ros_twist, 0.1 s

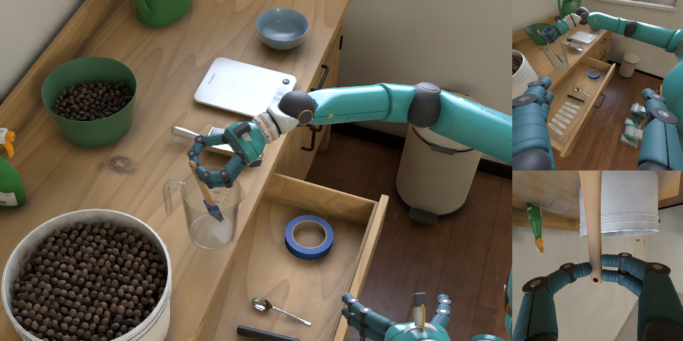R 791 32 365, 62 74 -27, -76 64 -1, 10, tips 0 -16 130, 12 11 130, -12 11 130. L 362 258 479, 38 -78 -50, -91 -42 -2, 126, tips 0 75 145, 12 -74 147, -12 -74 147. Camera 367 946 1540, 20 -62 -76, -94 -34 2

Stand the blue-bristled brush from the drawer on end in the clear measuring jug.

right_twist: {linear: {x: -0.004, y: -0.004, z: -0.092}, angular: {x: 0.00, y: 0.00, z: 0.00}}
right_gripper: {position: 0.000}
right_thumb: {thumb_x: 0.000, thumb_y: 0.000, thumb_z: 0.000}
right_index: {index_x: 0.000, index_y: 0.000, index_z: 0.000}
right_middle: {middle_x: 0.000, middle_y: 0.000, middle_z: 0.000}
left_twist: {linear: {x: 0.000, y: 0.000, z: 0.000}, angular: {x: 0.00, y: 0.00, z: 0.00}}
left_gripper: {position: 0.126}
left_thumb: {thumb_x: 0.000, thumb_y: 0.000, thumb_z: 0.000}
left_index: {index_x: 0.000, index_y: 0.000, index_z: 0.000}
left_middle: {middle_x: 0.000, middle_y: 0.000, middle_z: 0.000}
